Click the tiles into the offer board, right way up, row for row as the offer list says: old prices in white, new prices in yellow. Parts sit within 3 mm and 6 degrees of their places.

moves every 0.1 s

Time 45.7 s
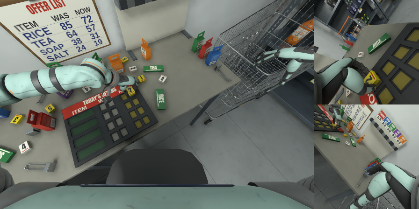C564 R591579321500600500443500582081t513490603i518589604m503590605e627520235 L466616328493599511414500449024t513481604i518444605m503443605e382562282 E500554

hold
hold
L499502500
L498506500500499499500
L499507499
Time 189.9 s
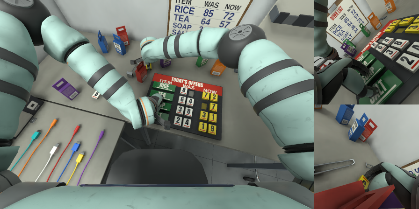C564 R485623371500600500490500599033t513516604i517561605m503561605e544547310 L497617305505600503471504404043t513488604i518433605m503432605e435531309 E500554

R500484498 Lt500507500i500493500m500494500
R504475496500496500500
R510472490500489499500 Lt500503500
R517476484500480500500 L501497498502500500500
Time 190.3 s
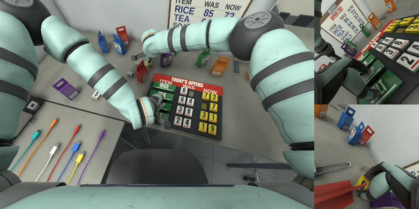C564 R487614369500600501482499598033t513516604i517561605m503561605e550540310 L498617305505600503471504404055t513495604i518426605m503427605e435531309 E500554

R525488476499470500500 L500495498504499500500
R531496470499463500500e556493494 L498490501
R534499468499460500500e554495490 L496483505
R534500467499458500500e549499487 L488471515499500500500
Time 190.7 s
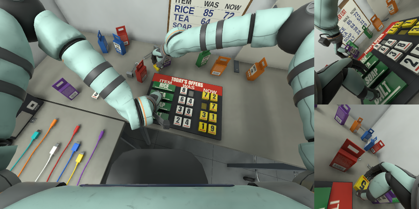C564 R499611358501600501435500576033t513516604i517561605m503561605e573535308 L496613306505600506472508404056t513495604i518426605m503427605e433527308 E500554

R534499467499458500500 L477456530499501499500
R533499467500459500500 L466453541499502499500
R532500467499458500500 L457466546498502499500
R533499467499458500500 L452481545498502498500
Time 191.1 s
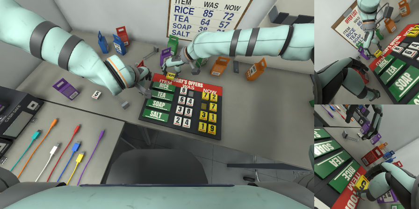C564 R514611344501600501403501523033t513516604i517561605m503561605e593542301 L482596323507600504470505405056t513495604i518426605m503427605e409514298 E500554

R534499468499458501500 L448492538498502498500
R534500468498458500500 L445497526498502499500e460501471
R533500467499458500500 L441499513498502499500e463499467
R533499467499458500500 L438502501498501499500
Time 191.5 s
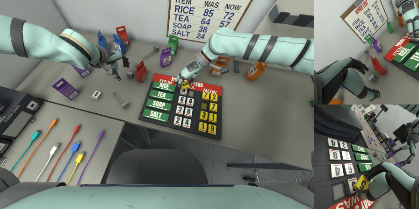C564 R529611330500600501408500461033t513516604i517561605m503561605e602548294 L458594335510600500467503406056t513495604i518426605m503427605e388514283 E500554

R534499467499458499500 L435509489498501499500
R533499467499458499500e504496497 L437520482498502499500e465517458
R532500468499459499500t500521494m500491497e504494497 L443531480498502499500e473521465
R529502473499464499500 L455533482e482518475
